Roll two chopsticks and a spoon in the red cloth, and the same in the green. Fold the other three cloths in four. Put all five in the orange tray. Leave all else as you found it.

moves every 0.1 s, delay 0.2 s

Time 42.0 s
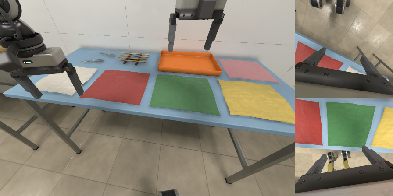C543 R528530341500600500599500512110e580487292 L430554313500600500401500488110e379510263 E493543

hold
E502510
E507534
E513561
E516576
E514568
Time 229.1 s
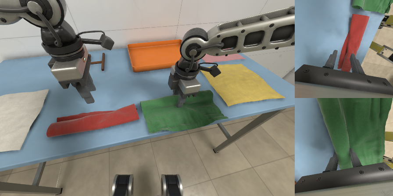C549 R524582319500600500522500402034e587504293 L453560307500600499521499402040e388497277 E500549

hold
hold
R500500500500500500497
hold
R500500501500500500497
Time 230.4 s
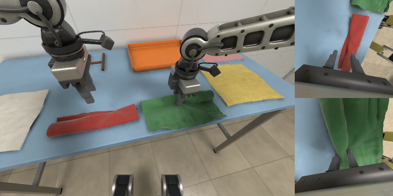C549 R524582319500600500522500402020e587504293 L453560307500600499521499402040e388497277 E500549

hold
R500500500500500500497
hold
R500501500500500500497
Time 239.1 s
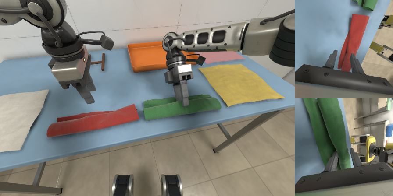C549 R527577311516569429515427433038e568517304 L453561307500600499521499402040e388497277 E500549

R498498509503500501500
R498498509504500501500
R498497509506500501500
R498495510507500501500
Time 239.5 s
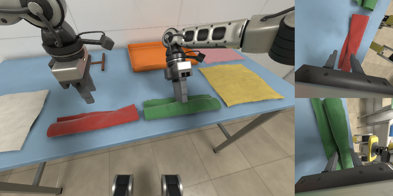C549 R526576315515572433516431429038e567516304 L453560307500600499521499402040e388497277 E500549

R498492510509500502500
R498490510509500502500
R498490508509500502500e505485495
R498490505510500502500
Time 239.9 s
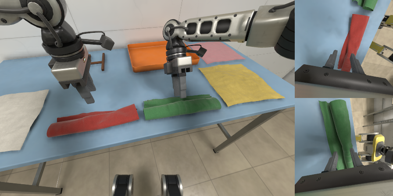C549 R525573319513580441517439422038e568513303 L453560307500600499521499402040e388497277 E500549

R499490503512500502500
R500491502512500503500
R500491501512500503500
R500491501512500503500
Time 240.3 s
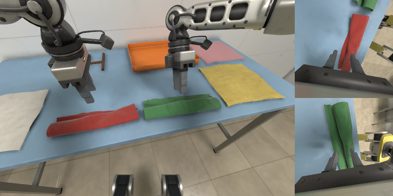C549 R524569321511588454519453414038e572506301 L453560307500600499521499402040e388497277 E500549

R500491501512500503500
R500493500509500502500
R500495500506500501500
hold
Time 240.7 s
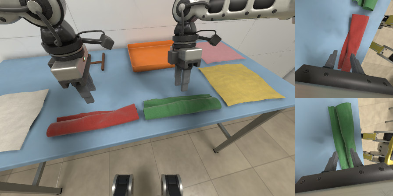C549 R524565321507595470521470407038e578501297 L453560307500600499521499402040e388497277 E500549

R500500500501500500500
hold
hold
R501502495503500501497
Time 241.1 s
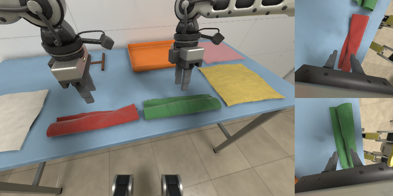C549 R524564321506596474521474406038e580500295 L453560307500600499521499402040e388497277 E500549

R501504489507500502500
R502506484510500502497
R502508482512500503500
R502510483513500503497e518493486
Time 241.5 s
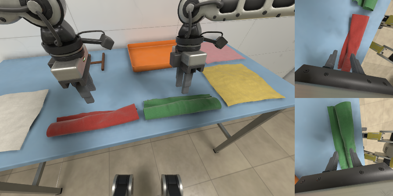C549 R525565318504598481521481404032e583499294 L453560307500600499521499402040e388497277 E500549

R502510486513500503500
R502510488509500502497
R502510490505500501500
R502510492504500501497
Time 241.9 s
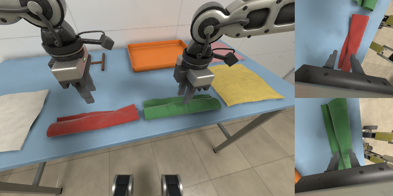C549 R525570311500600500522500402026e590497288 L453560307500600499521499402040e388497278 E500549

R502510493504500501500
R501511494504500501497
R501511495503500501500
R501508497502500501497
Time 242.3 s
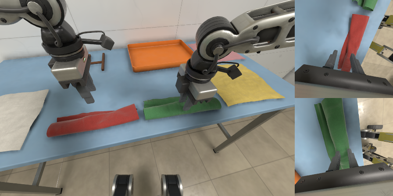C549 R526574308499600506522506403020e593498286 L453560307500600499521499402040e388497277 E500549

R500505499502500500500
R500503500501500500497
hold
R500500500500500500497
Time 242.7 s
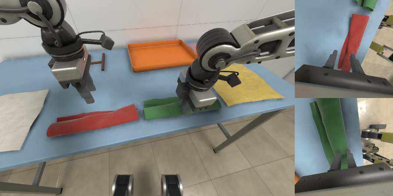C549 R526577307498600510522510403014e594499286 L453560307500600499521499402040e388497277 E500549

hold
R500500500500500500497
hold
R500501500500500500497
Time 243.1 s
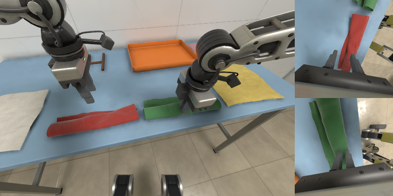C549 R526577307498600510522510403007e594499286 L453560307500600499521499402040e388497277 E500549

hold
R500501500
hold
R500501500
R500501501
